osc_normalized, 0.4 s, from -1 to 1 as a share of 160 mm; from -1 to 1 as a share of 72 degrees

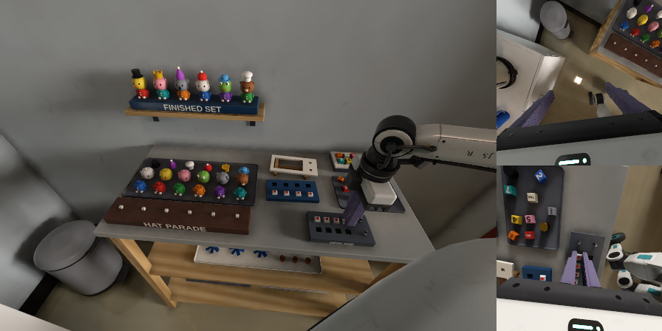R 296 -429 40, -1 0 -100, -83 56 0, 13. L 508 302 312, 0 0 -100, 0 -100 0, 128. Base. Head -29 42. Camera 143 -40 517, 65 -36 -67, -48 -88 0

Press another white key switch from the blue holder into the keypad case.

[0.136, 0.079, 0.129, 0.000, -0.001, 0.004, 0.80, 0.000, 0.000, 0.000, 0.000, 0.000, 0.000, -1.00, 0.000, 0.000, 0.000, 0.000, 0.000]
